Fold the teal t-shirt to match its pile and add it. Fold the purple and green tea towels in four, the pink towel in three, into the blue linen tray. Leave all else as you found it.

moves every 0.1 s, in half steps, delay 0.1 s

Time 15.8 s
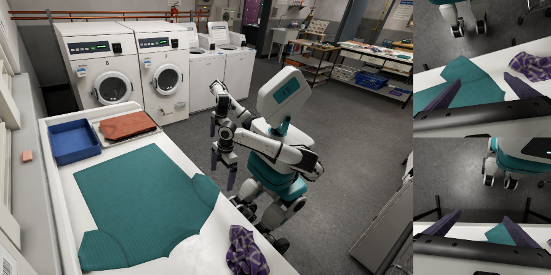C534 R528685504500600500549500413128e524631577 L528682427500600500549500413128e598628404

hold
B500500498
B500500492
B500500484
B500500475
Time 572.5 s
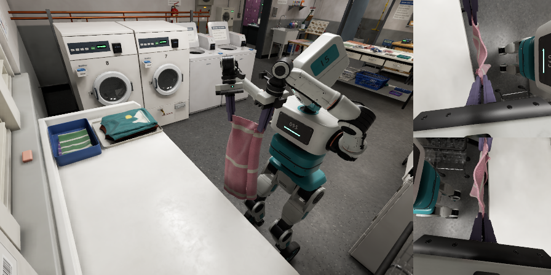C534 R539633479515593465412496452003e542602568 L565621443495600508582500557007e631585408

R497456504527488510500e523450435 L505500495
R500464502521490509500e522460446 L503500494502500500500
R500474500515492506500e519472462 L503500496
Re513484480 L502500498
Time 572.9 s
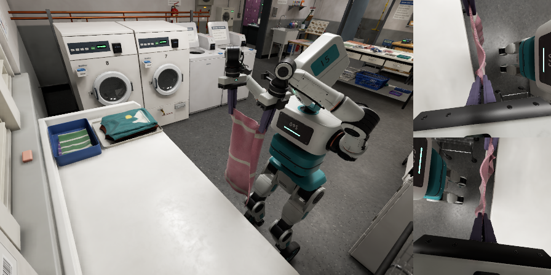C534 R538623480509599487417500444003e546591554 L566621441493599510582500558007e633586406

R500496500
hold
R500500500
hold
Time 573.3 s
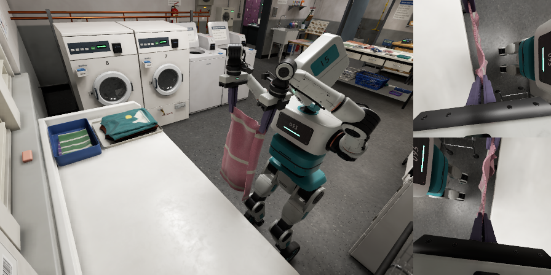C534 R538621480507599490418501442003e548589551 L566621441493599510582500557007e633586406

hold
hold
hold
hold
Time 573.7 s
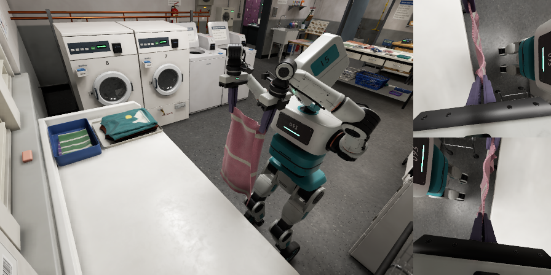C534 R538621480507599490418500442003e547589552 L566621441493599510582500557007e633586406

hold
hold
hold
hold
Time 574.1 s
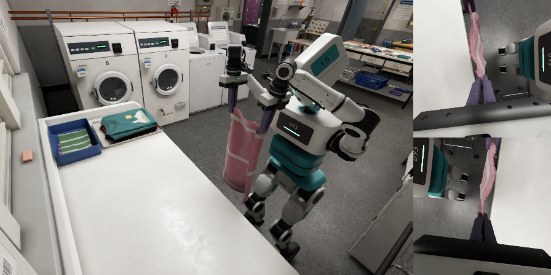C534 R538621480507599490418500442003e547589552 L566621441493599510582500557007e633586406

hold
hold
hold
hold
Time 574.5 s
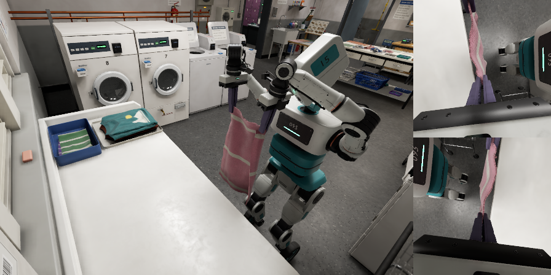C534 R538621480507599490418500442003e547589552 L566621441493599510582500557007e633586406

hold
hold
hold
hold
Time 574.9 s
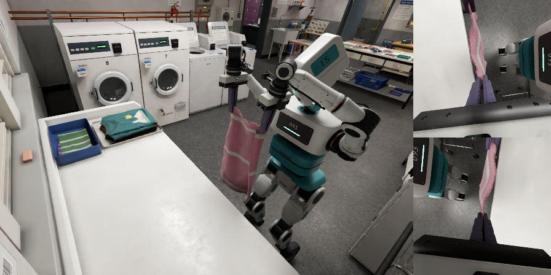C534 R538621480507599490418500442003e547589552 L566621441493599510582500557007e633586406

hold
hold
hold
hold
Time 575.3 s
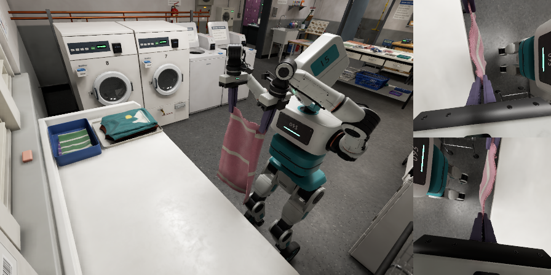C534 R538621480507599490418500442003e547589552 L566621441493599510582500557007e633586406

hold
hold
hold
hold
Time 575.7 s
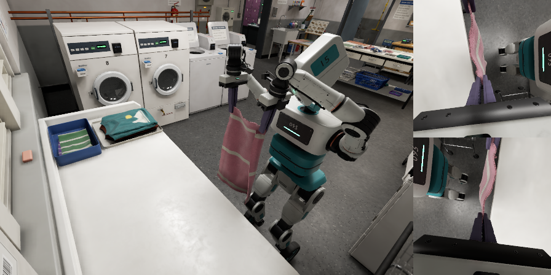C534 R538621480507599490418500442003e547589552 L566621441493599510582500557007e633586406

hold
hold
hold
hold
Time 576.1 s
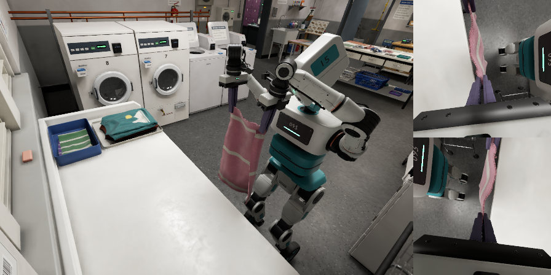C534 R538621480507599490418500442003e547589552 L566621441493599510582500557007e633586406

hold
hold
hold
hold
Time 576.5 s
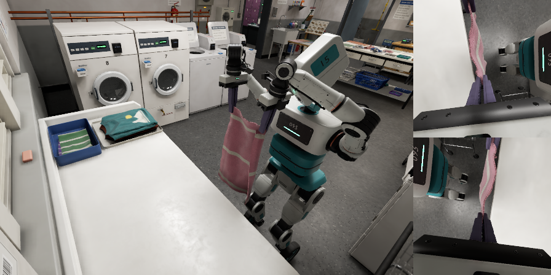C534 R538621480507599490418500442003e547589552 L566621441493599510582500557007e633586406

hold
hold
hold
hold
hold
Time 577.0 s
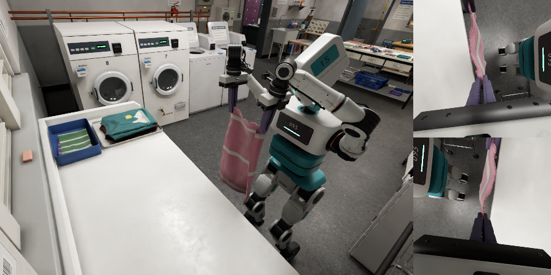C534 R538621480507599490418500442003e547589552 L566621441493599510582500557007e633586406

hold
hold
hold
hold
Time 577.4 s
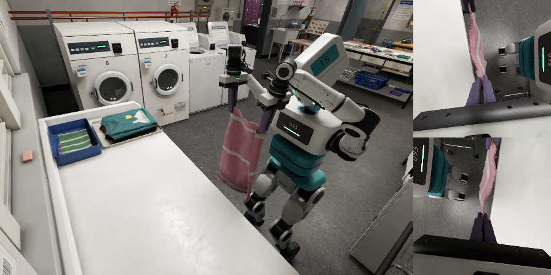C534 R538621480507599490418500442003e547589552 L566621441493599510582500557007e633586406

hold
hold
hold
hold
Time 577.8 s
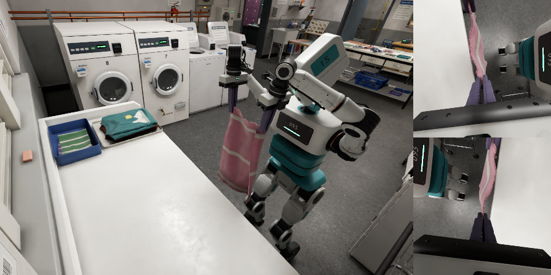C534 R538621480507599490418500442003e547589552 L566621441493599510582500557007e633586406

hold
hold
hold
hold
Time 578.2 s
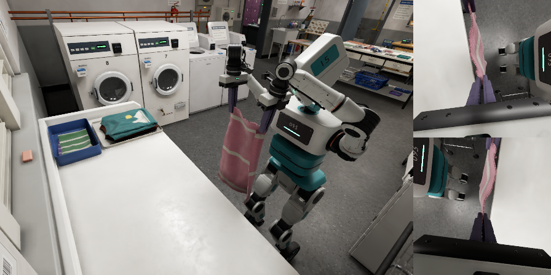C534 R538621480507599490418500442003e547589552 L566621441493599510582500557007e633586406

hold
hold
L500512502505498505500
L497526504511496512500
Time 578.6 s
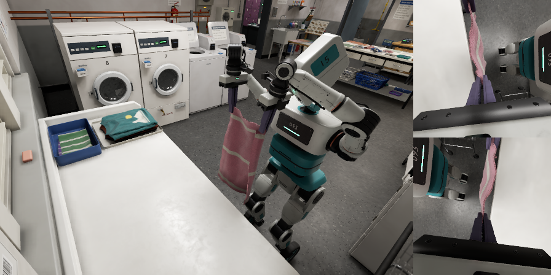C534 R538621480507599490418500442003e547589552 L566621441493599510582500557007e633586406

L494538503516492516500
L493548507522492519500
L490552513526492520500e545534438
L490550517525492522500e544536444
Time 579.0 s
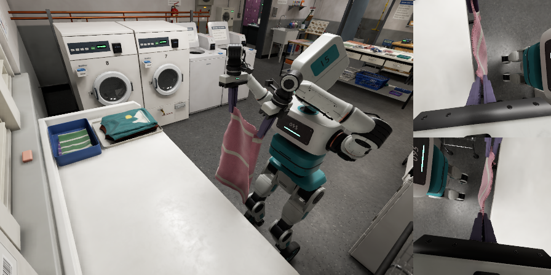C534 R538621480508599490418500442003e547589552 L565628442484597518579502561007e640591395

L489548519523492521500
L487548518523492521500
L485546518523492521500
L485546518523492521500
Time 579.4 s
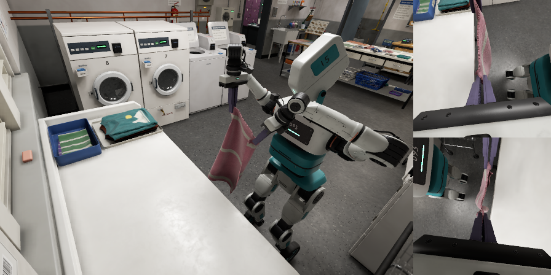C534 R538621480508599490418500442003e547589552 L563640446465587535575504566007e648599384

L485544522523492521500
L482542526524492519500
L480542529522492519500
L477540531521492521500
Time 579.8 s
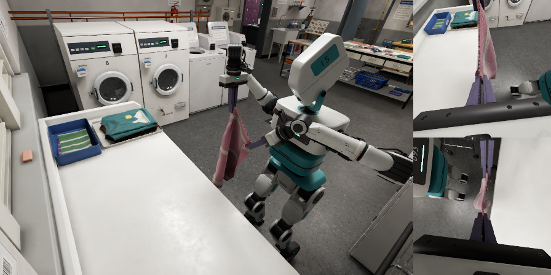C534 R538621480508599490418500442003e547589552 L559650451450573546570503571007e654609377

L475538533521492521500e501520492
L475536533522492519500
L480530529518494515500
L485522522512496512500
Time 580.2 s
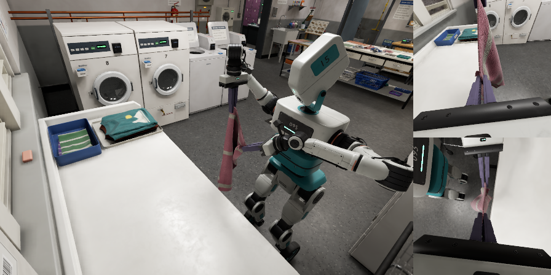C534 R538621480507599490418500442003e547589552 L554658458437557553565502576007e654614375

L492512513
L497506504502498500500
hold
L500502498500500500500
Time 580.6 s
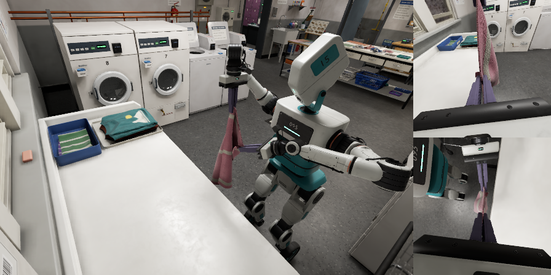C534 R538621480507599490418500442003e547589552 L552661461433550555564500577007e652614375

hold
hold
hold
hold
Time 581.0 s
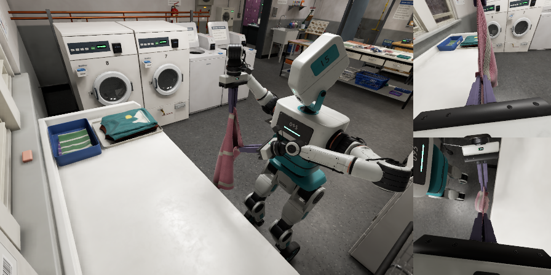C534 R538621480507599490418500442003e547589552 L552661461433549555564500577007e653615375

hold
hold
hold
hold
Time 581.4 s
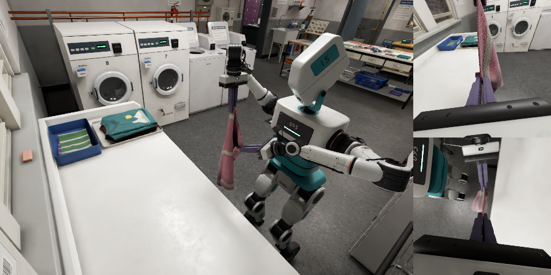C534 R538621480507599490418500442003e547589552 L552661461433550555564500577007e653615375

hold
hold
hold
hold
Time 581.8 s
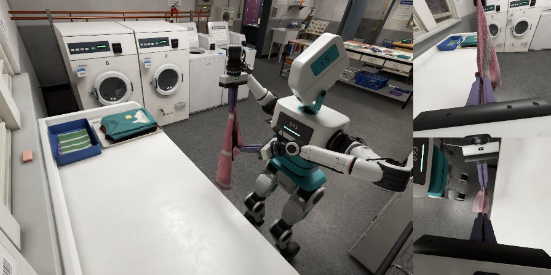C534 R538621480507599490418500442003e547589552 L552661461433550555564500577007e653615375

hold
hold
L500500500500500500533
hold
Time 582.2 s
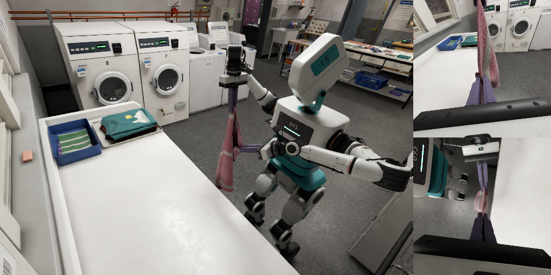C534 R538621480507599490418500442003e547589552 L552661461433550555564500577007e653615375

hold
hold
hold
hold
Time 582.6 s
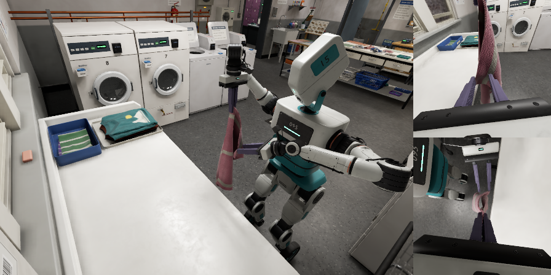C534 R538621480507599490418500442003e547589552 L552661461433550555564500577040e653615375

hold
hold
L500500500
hold
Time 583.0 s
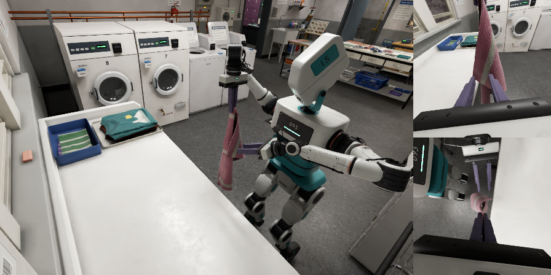C534 R538621480507599490418500442003e547589552 L552661461433550555564500577040e653615375

L502500498500500500510
L509500491
L518500484500500498500
L528502476498502498500
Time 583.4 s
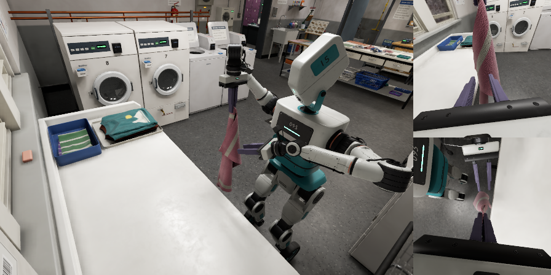C534 R538621480508599490418500442003e547589552 L552661460433550555564500577040e654615374

L533504468496502497500
L537510467497502495500
L537512467497504495500
L535516467497504495500
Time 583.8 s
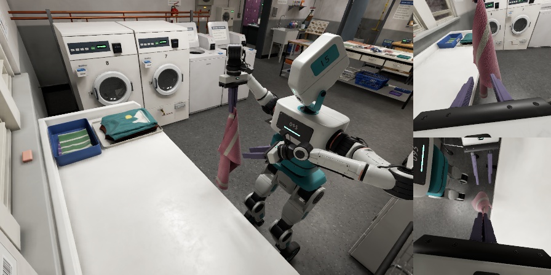C534 R538621480508599490418500442003e547589552 L559662454435552555564500576050e663620371

L535520467497504495500
L533524466497504495500
L531526468497504495500
L524522473497502495500e528512500
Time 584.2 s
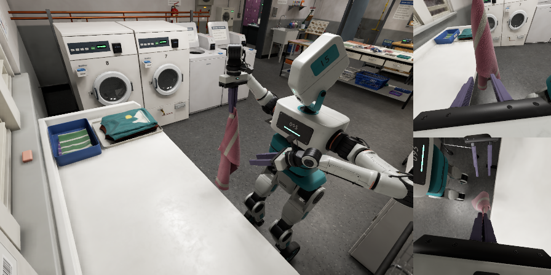C534 R538621480508599490418500442003e547589552 L566666447437555555566500575050e673626369

L515516482e520504501
L507508491
hold
L500500500
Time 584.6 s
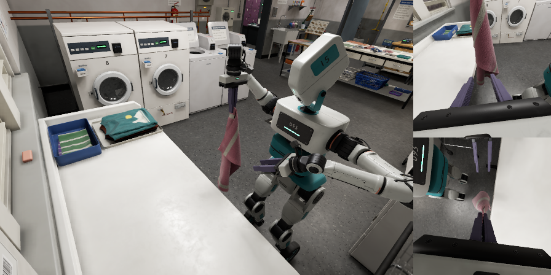C534 R538621480508599490418500442003e547589552 L571670442439557555567500574050e678629369

hold
hold
hold
L498500498
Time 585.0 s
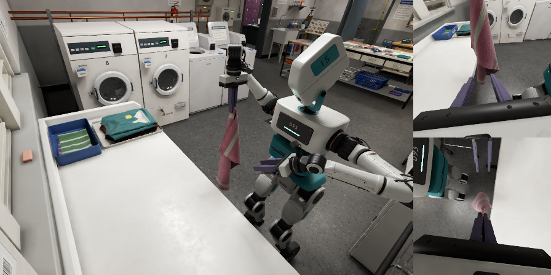C534 R538621480507599490418500442003e547589552 L571670442439557555567500574050e678629369

hold
hold
hold
hold
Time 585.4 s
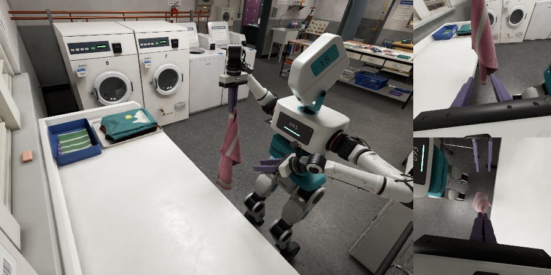C534 R538621480507599490418500442003e547589552 L571670442439557555567500574050e678629369

hold
hold
hold
hold
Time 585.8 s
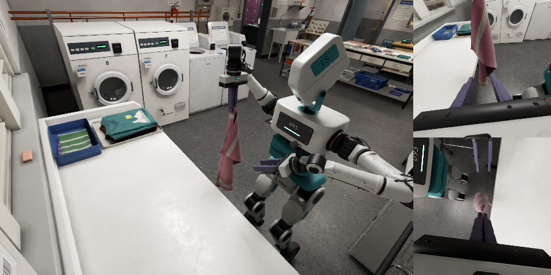C534 R538621480507599490418500442003e547589552 L571670442439557555567500574050e678629369

hold
hold
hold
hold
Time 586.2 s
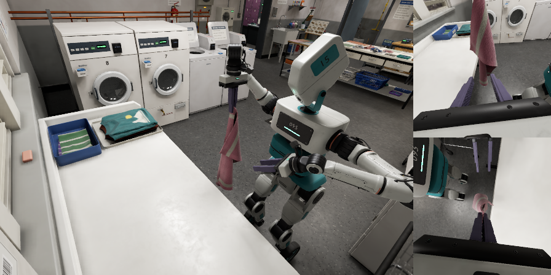C534 R538621480507599490418500442003e547589552 L571670442439557555567500574050e678629369

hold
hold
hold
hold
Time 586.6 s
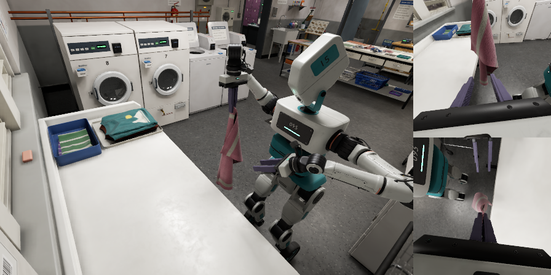C534 R538621480507599490418500442003e547589552 L571670442439557555567500574050e678629369

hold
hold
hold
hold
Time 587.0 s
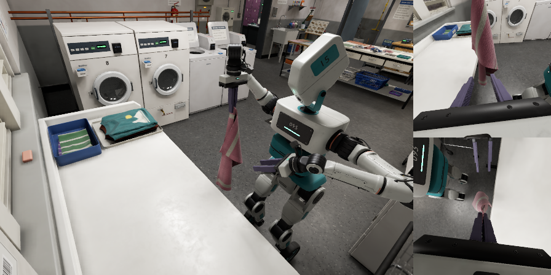C534 R538621480507599490418500442003e547589552 L571670442439557555567500574050e678629369

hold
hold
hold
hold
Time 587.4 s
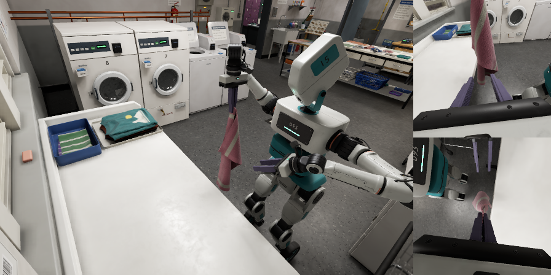C534 R538621480507599490418500442003e547589552 L571670442439557555567500574050e678629369

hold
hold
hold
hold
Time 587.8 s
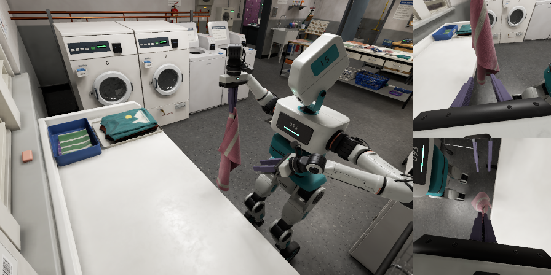C534 R538621480507599490418500442003e547589552 L571670442439557555567500574050e678629369

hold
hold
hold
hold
